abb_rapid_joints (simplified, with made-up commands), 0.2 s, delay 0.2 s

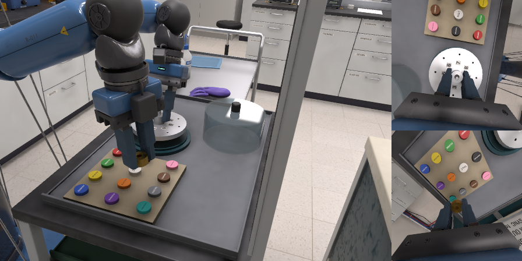R joints 16 10 104 0 -107 25, 495 -332 118, 11 -3 -99, 66 75 6, 26. L joints -29 23 74 19 -93 105, 495 -99 74, -10 -33 -94, -96 28 0, 26. Torso joints 833. Base. Camera 591 -760 417, -1 87 -50, 100 5 6
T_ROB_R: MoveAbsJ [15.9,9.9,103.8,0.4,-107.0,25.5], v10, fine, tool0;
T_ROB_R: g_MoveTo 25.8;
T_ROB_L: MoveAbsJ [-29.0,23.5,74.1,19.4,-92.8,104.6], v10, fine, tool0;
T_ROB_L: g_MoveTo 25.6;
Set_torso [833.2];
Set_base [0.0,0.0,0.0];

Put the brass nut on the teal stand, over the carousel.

T_ROB_R: MoveAbsJ [11.8,9.7,104.3,3.3,-109.3,-2.4], v150, fine, tool0;
T_ROB_R: g_MoveTo 16.7;
T_ROB_L: MoveAbsJ [-27.9,21.2,82.4,19.3,-97.6,109.4], v200, fine, tool0;
T_ROB_L: g_MoveTo 42.3;
Set_base [-0.1,-0.1,0.0];
